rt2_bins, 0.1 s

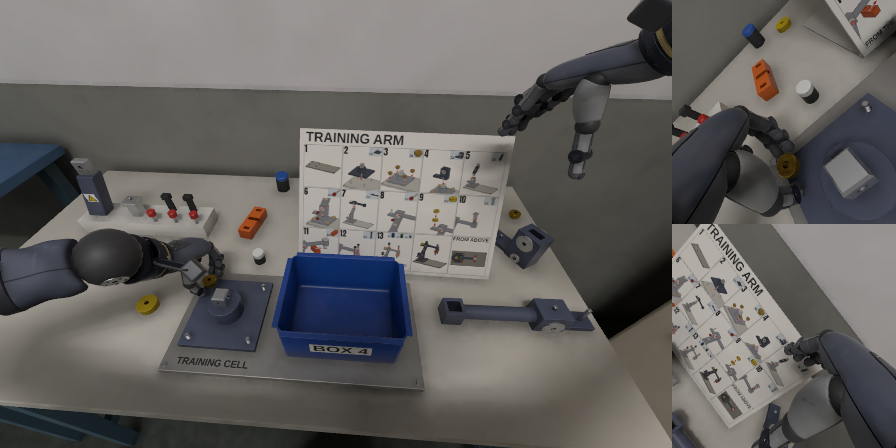R 490 -260 332, 0 0 -100, 94 34 0, 96, tips 15 -12 123, 21 106 124, 4 106 125, -13 107 122, -28 104 102. L 452 274 42, -1 0 -100, -99 17 1, 35, tips 15 -21 125, 24 -71 126, 6 -72 125, -10 -40 66, -21 -39 59. Base. Head 2 44. Camera 132 3 525, 72 3 -70, 4 -100 0

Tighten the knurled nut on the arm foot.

0 128 128 128 128 128 128 0 128 128 128 128 128 128 128 128 128 128 128 128 128 128 128 128 128 128 128 128 135 188 128 126 128 128 130 128 128 130 128 128 128 128 128 128 128 128 128 128 128 128
